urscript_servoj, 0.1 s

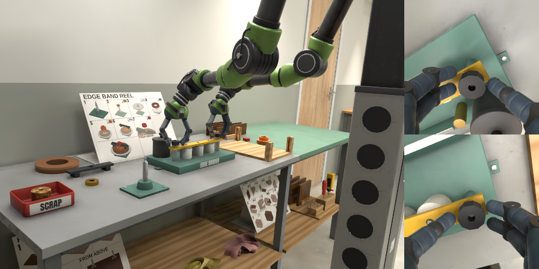R joints -3 14 68 39 -73 98, 556 -129 110, 0 -2 -100, -23 -97 2, 35, tips 0 -27 145, 12 25 146, -12 25 146. L joints -18 13 68 -39 -73 -98, 555 131 110, -1 -1 -100, 58 81 -1, 35, tips 0 27 145, 12 -25 146, -12 -25 146. Torso joints 837. Base. Camera -314 981 380, 64 -74 -19, -75 -66 5
servoj([-0.0596, 0.2420, 1.1793, 0.6796, -1.2675, 1.7064]) # right
rq_move(183) # right
set_thumb([0.000, -0.027, 0.145]) # right
set_index([0.012, 0.025, 0.146]) # right
set_middle([-0.012, 0.025, 0.146]) # right
servoj([-0.3211, 0.2345, 1.1879, -0.6851, -1.2654, -1.7064]) # left
rq_move(183) # left
set_thumb([0.000, 0.027, 0.145]) # left
set_index([0.012, -0.025, 0.146]) # left
set_middle([-0.012, -0.025, 0.146]) # left
set_torso([0.837])
set_base([0.000, 0.000, 0.0000])

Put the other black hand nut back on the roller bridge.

servoj([-0.0614, 0.4107, 0.9315, 0.6271, -1.6496, 1.1075]) # right
rq_move(178) # right
set_thumb([0.000, -0.029, 0.145]) # right
set_index([0.012, 0.027, 0.146]) # right
set_middle([-0.012, 0.027, 0.147]) # right
servoj([-0.3170, 0.3988, 0.9515, -0.6283, -1.6508, -1.1086]) # left
rq_move(177) # left
set_thumb([0.000, 0.028, 0.145]) # left
set_index([0.012, -0.027, 0.147]) # left
set_middle([-0.012, -0.027, 0.146]) # left
set_base([0.000, 0.000, -0.0005])
